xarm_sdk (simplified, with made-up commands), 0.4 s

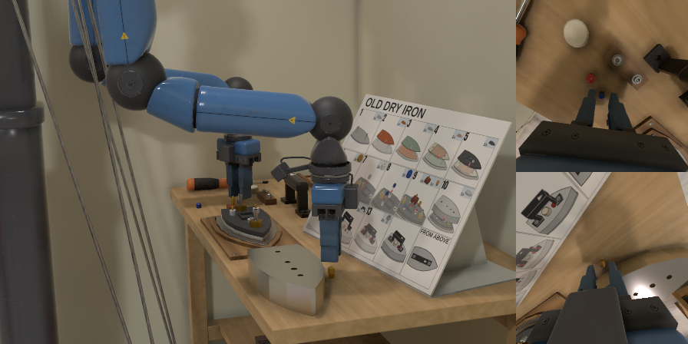R 386 -314 847, 0 0 -100, -46 -89 0, 26. L 359 218 827, 0 0 -100, 51 -86 0, 26. Base. Camera -77 -1615 1296, 25 94 -22, 97 -26 -3
right.set_servo_cartesian([385.8, -314.1, 847.2, -179.8, -0.1, -27.7])
right.set_gripper_position(233)
left.set_servo_cartesian([358.7, 218.4, 827.1, -180.0, -0.1, 30.7])
left.set_gripper_position(231)
base.move(0.0, 0.0, 0.0)

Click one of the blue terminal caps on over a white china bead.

right.set_servo_cartesian([385.9, -314.2, 847.2, -179.9, -0.1, -27.7])
left.set_servo_cartesian([358.6, 218.4, 816.3, -180.0, -0.1, 30.7])
base.move(0.2, 0.1, 0.0)
